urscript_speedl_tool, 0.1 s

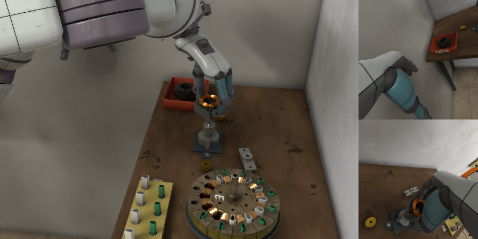R 74 530 855, 0 100 0, 61 0 -79, 53, tips 22 21 153, 30 94 155, 6 95 154. L -272 514 1124, 0 100 0, -89 0 -45, 119, tips 21 14 152, 30 -130 154, 6 -130 154. Base. Camera 652, 0 56 83, 100 0 0

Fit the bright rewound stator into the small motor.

speedl(in_tool([0.000, 0.011, 0.018, -0.01, -0.13, 0.00]), a=5) # right
rq_move(173) # right
set_thumb([0.000, 0.000, 0.000]) # right
set_index([0.000, 0.000, 0.000]) # right
set_middle([0.000, 0.000, 0.000]) # right
speedl(in_tool([0.000, 0.000, 0.000, 0.00, 0.00, 0.00]), a=5) # left
rq_move(0) # left
set_thumb([0.000, 0.000, 0.000]) # left
set_index([0.000, 0.000, 0.000]) # left
set_middle([0.000, 0.000, 0.000]) # left
set_base([0.000, 0.000, 0.00])
